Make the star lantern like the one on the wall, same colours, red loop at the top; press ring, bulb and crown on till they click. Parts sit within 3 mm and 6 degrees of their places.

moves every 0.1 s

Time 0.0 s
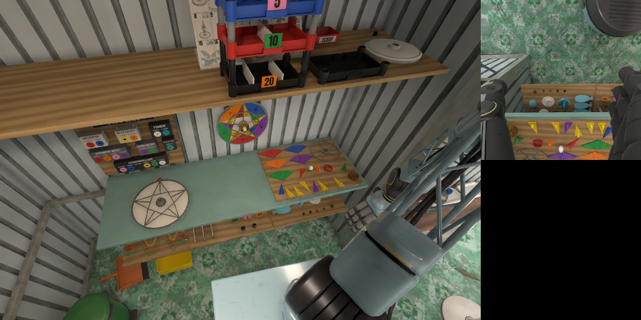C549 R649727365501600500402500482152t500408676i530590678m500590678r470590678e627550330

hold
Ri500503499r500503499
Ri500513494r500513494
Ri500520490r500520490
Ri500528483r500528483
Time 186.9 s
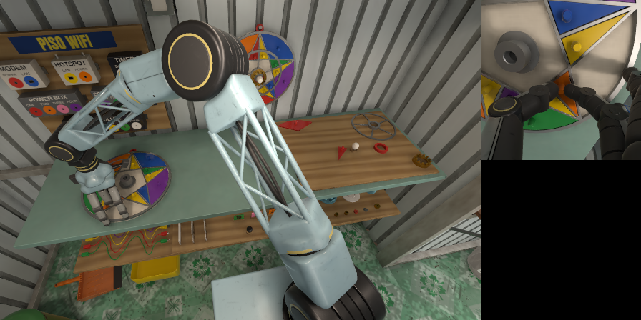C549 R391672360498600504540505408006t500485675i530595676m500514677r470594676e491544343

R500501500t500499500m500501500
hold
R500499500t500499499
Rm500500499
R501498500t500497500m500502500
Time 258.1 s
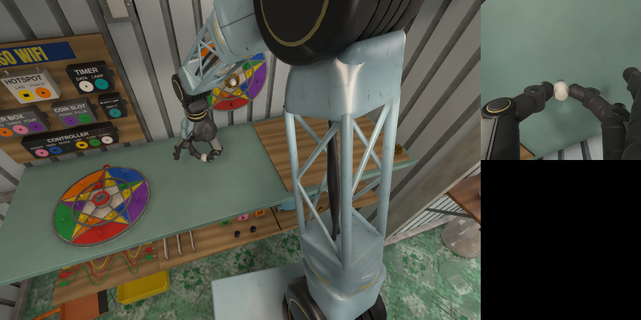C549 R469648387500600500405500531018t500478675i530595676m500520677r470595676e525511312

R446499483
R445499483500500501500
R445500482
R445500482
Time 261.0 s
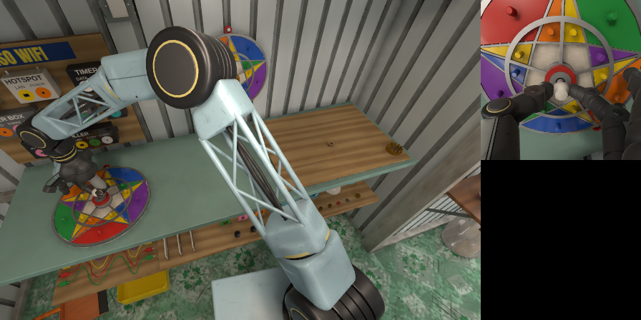C549 R380662358497600499405497531018t500478675i530595676m500520677r470595676e486545340

R501504500
R501505500
R500505500
hold
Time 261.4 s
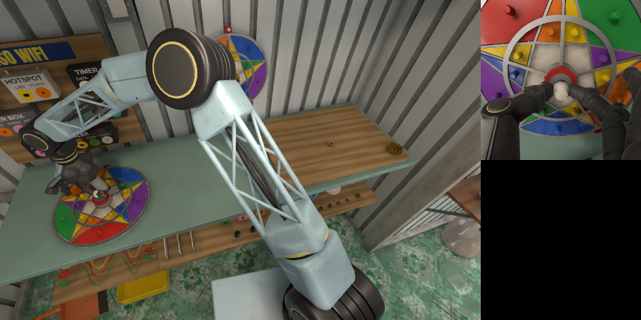C549 R380664358497600499405497531018t500478675i530595676m500520677r470595676e485545340

hold
hold
R500503500
R500506500
R500507500
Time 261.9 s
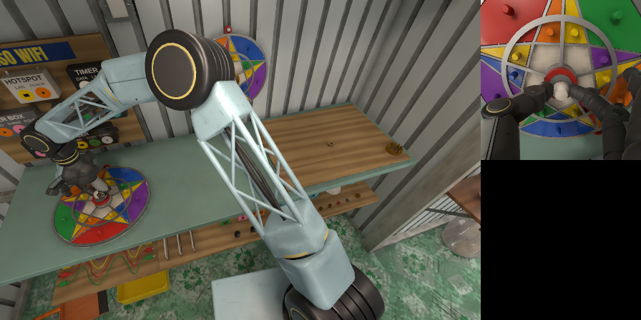C549 R380665358497600499405497531018t500478675i530595676m500520677r470595676e485546340

R501507500
R501510500
R501512500
R501512501
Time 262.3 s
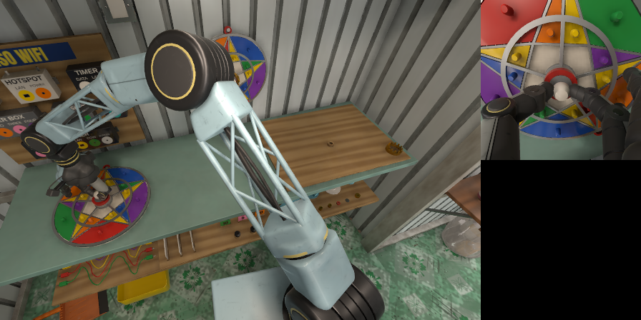C549 R379665358496600500405496531018t500479674i530595676m500520677r470595676e484546340

hold
R500511501
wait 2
R500507501
R500503501
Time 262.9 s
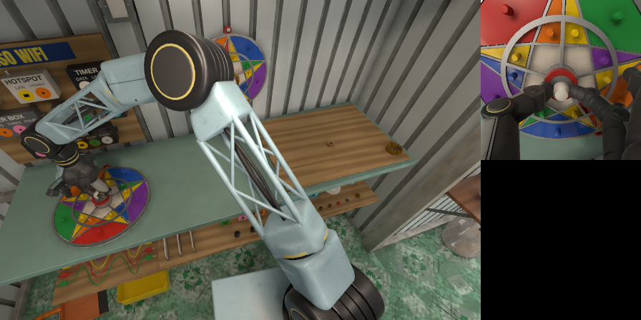C549 R380665358497600500405497531018t500479674i530595676m500520677r470595676e484546340

R500500501
R500498501
R501498501
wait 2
Rt500514495m500479492
Rt500499500m500499500
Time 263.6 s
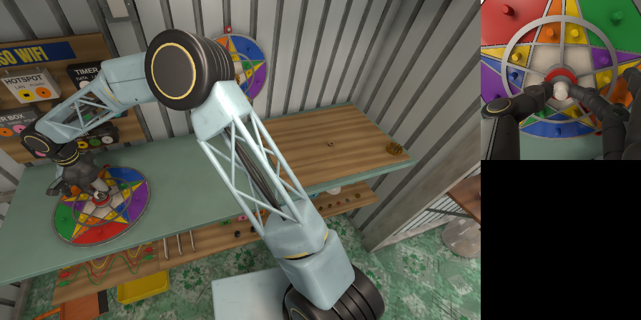C549 R380665358497600499405497531019t500478675i530595676m500521677r470595676e485546340

R500499501m500501500
R500501500
Rt500500499m500500499
hold
Rt500495500i500502499m500504500r500502499
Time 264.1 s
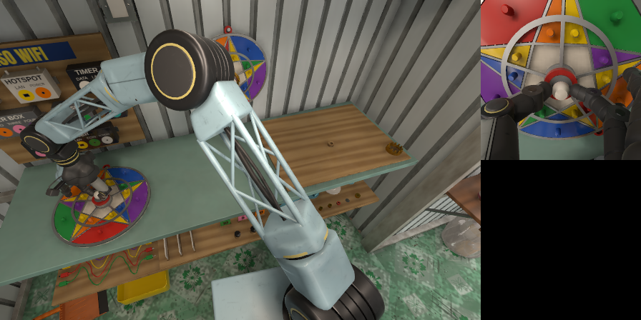C549 R380665358497600499405497531024t500476675i530595676m500523677r470595676e485546340

R501500501t500490500i500515492m500510500r500515492
R501498501t500485501i500517491m500513501r500517491
R500495500t500486501i500516490m500513501r500516490
R500488499t500488501i500515489m500512501r500515489
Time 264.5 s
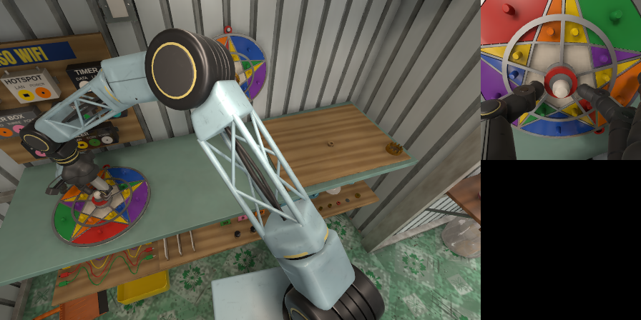C549 R380663358497600499405497531051t500462676i530613666m500537678r470612666e485545340

R502479500t500489500i500513490m500511500r500513490
R513468503t500488500m500511500
R528463506r500505496e530476496
R550473511
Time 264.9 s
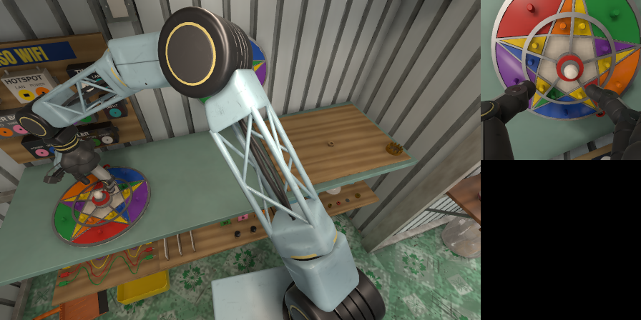C549 R388650360496600500405496531075t500450676i530624658m500548678r470624657e493538338

R568487516i500501499
R576496517
R577500517500499499500
R575502516e549477490
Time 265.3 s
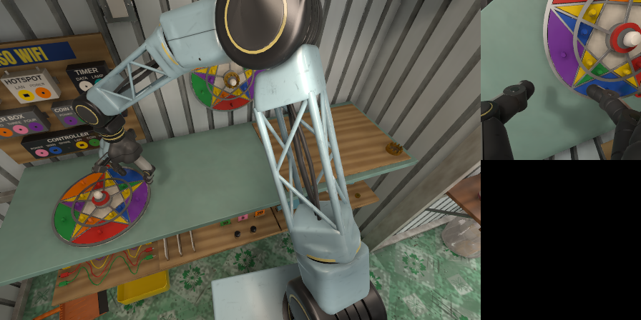C549 R420649367496600500405496530077t500449676i530624657m500549678r470625657e515525333

R573501516499499499500
R573501517499499499500
R572502516
R572502516500499498500e525482471
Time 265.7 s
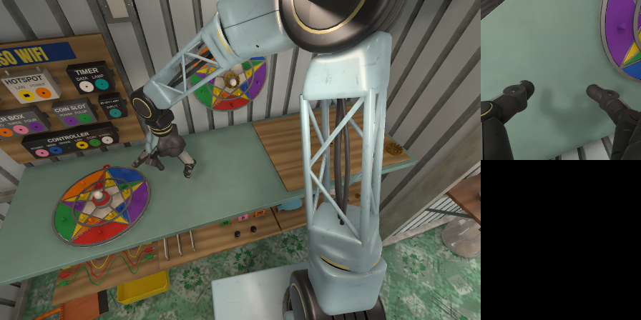C549 R451650374496600500404497529077t500449676i530624657m500549678r470625657e534516326

R574502517e518482466
R575501516500499499500e520486470
R578501518499499499500
R579501518
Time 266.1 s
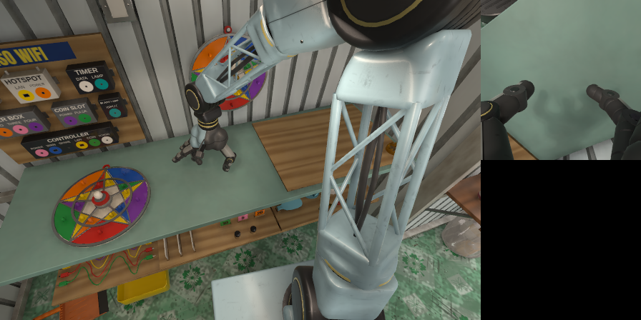C549 R484650381497600499404497527077t500449676i530624657m500549678r470625657e544510314

R578502518500499499500
R580502518
R578502517500499498500
R571501516500498498500e510498493
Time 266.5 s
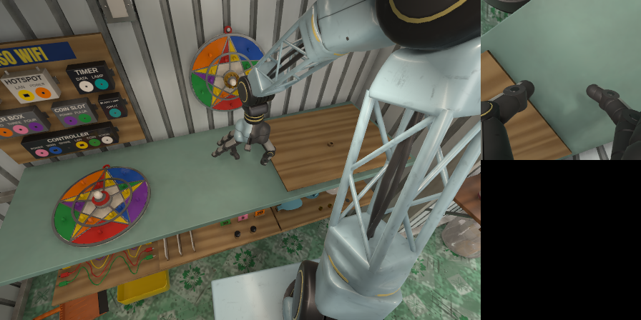C549 R518651389497600500403498525077t500449676i530624657m500549678r470625657e553508308

R565501515e504499496
R563501515e503500499
R563502515e506501503
R563502514500499499500e507502506
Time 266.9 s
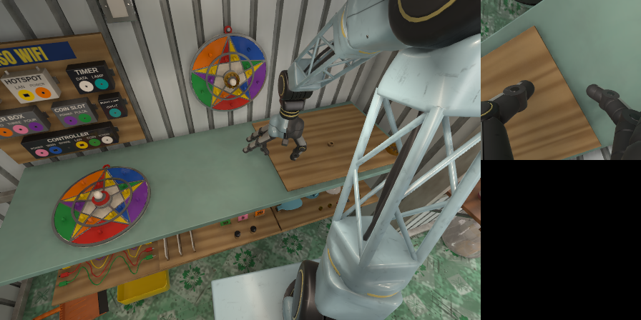C549 R546652395497600499403498524077t500449676i530624657m500549678r470625657e556508307

R563501514e506503509
R562501515500499498500e507504512
R563502515e508506514
R564502515501499499500e510507516
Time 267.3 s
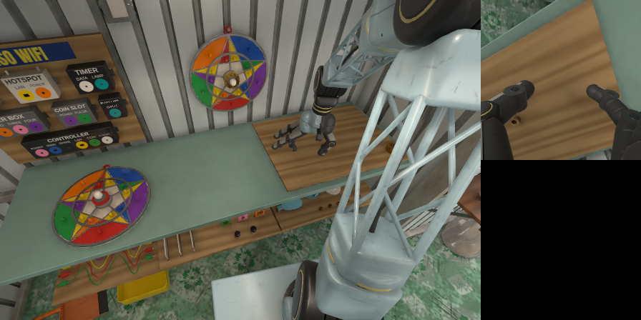C549 R573652401498600499403498522077t500449676i530624657m500549678r470625657e560509312

R565501515501499499500e510508519
R566501516e510510522
R567502516500499499500e510513525
R568502516e511515528
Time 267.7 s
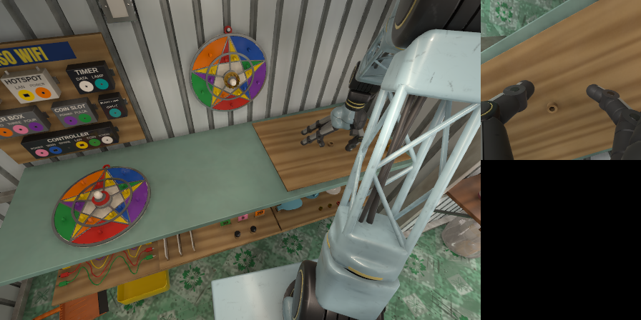C549 R602653407498600500402498521077t500449676i530624657m500549678r470625657e565514321

R570502516500499498500e512517530
R571502516e513519532
R572502516501499499500e516523534
R573502516e516527537
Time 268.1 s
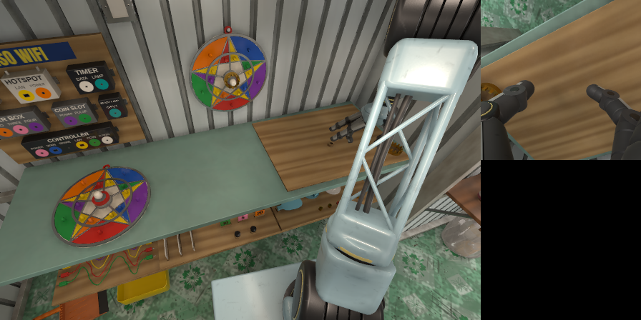C549 R637653415499600500402499519077t500449676i530624657m500549678r470625657e573526339

R572503516e514532540
R568503516e514535540
R564504515e516538538
R559508513e516541537
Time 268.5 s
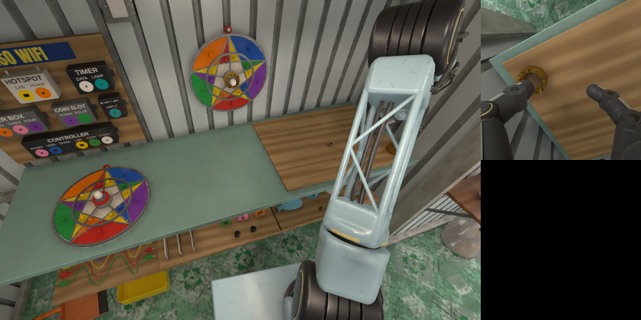C549 R662654420499600500402499519077t500449676i530624657m500549678r470625657e579538352

R553514512e515544536
R535519508e508536529
R515521503e502522518
R502514501
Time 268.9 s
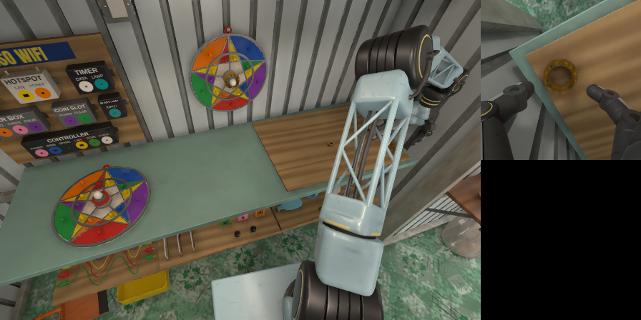C549 R675662423499600500402499519077t500449676i530624657m500549678r470625657e584553364

R500506500500500499500
hold
hold
R499506499t500501500m500499500
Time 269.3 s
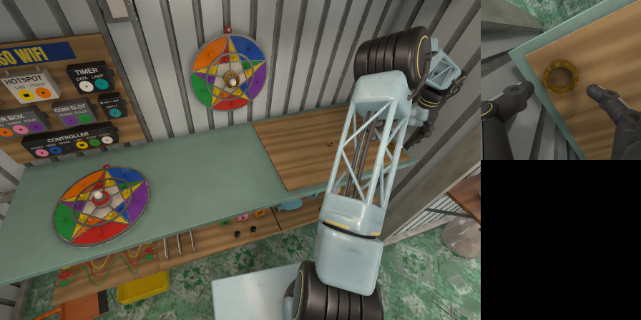C549 R675663423500600500402500519077t500449676i530624657m500549678r470625657e584554365

R499512498t500505500m500495500
R499514498
R499513498501500500500t500505500m500495500
R500510499t500505500m500495500
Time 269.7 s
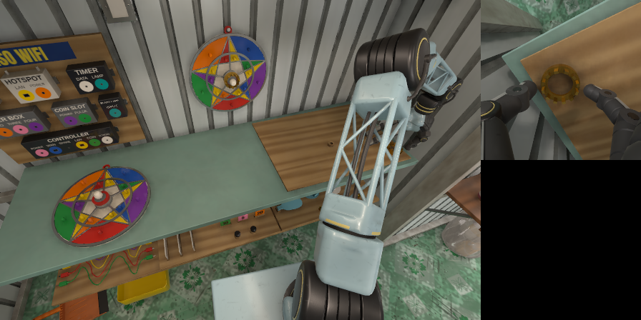C549 R675669422500600500402500519067t500453676i530624657m500544678r470625657e584555365

R500507499t500505500m500495500
Rt500505500m500495500
Rt500505500m500495500
Rt500505500m500495500
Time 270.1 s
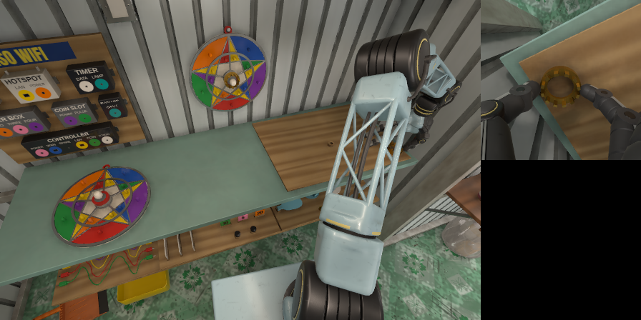C549 R674670422500600501402500519056t500458676i530624657m500538678r470625657e584555366

Rt500505500m500494500
Rt500501500m500499500
Rt500509498i500497502m500486496r500497502
Rt500518495i500493506m500472491r500493506
Rt500525492i500492506m500463486r500493506
Rt500524493i500492506r500492506
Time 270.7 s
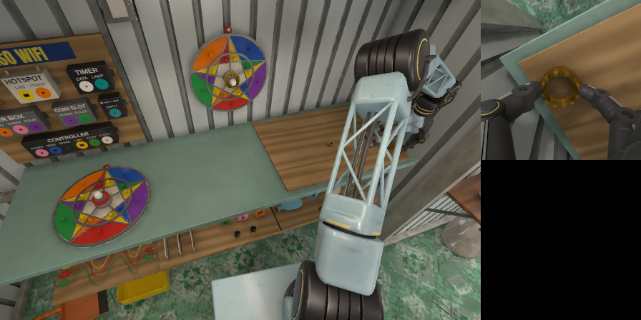C549 R674670422500600501402500519049t500462675i530619662m500535677r470619662e584555366

Rt500525493i500492506m500463487r500492506
R500498500i500492505r500492506
R500490500i500492505r500492505
R499479500i500492505r500492505
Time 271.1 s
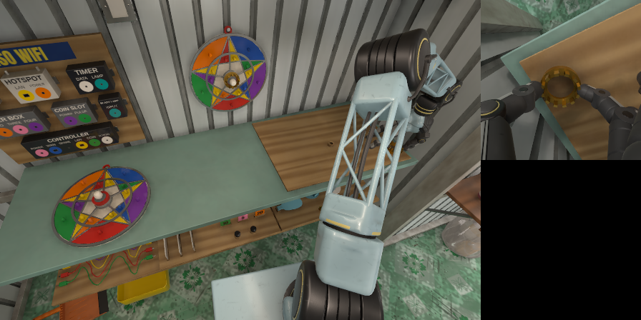C549 R674668422500600501402500519049t500462675i530609668m500535678r470610669e584555365

R491466498i500492505r500492505e487484492
R480459496i500492504r500492505
R459466491i500492504r500493504
R442479486499500500500i500493504r500496502e455464479
